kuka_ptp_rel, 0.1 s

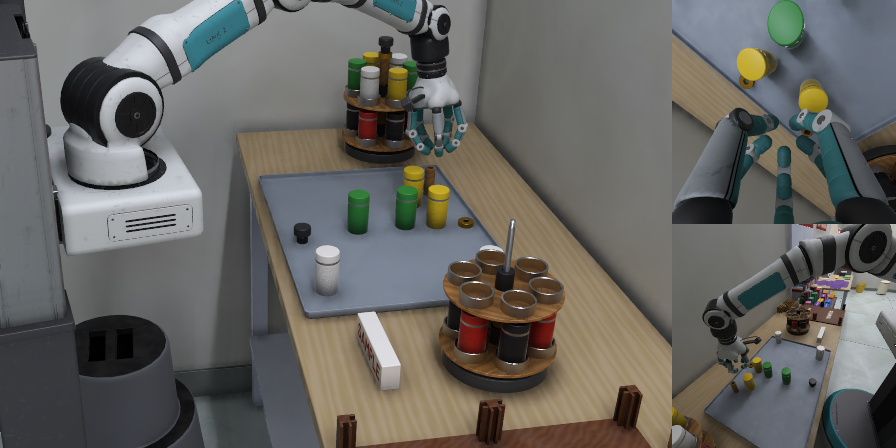R joints -23 60 56 -10 61 -41, 742 247 137, 11 -11 -99, 37 93 -7, 32, tips 0 -24 147, 22 -7 146, 14 19 146, -14 19 146, -22 -7 146. Torso joints 719. Base. Camera -131 -1327 873, 34 82 -46, 93 -37 3

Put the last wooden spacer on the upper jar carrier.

PTP_REL {A1 -0.74, A2 2.46, A3 -3.92, A4 0.08, A5 1.34, A6 -0.48}
GRIP(31.7)
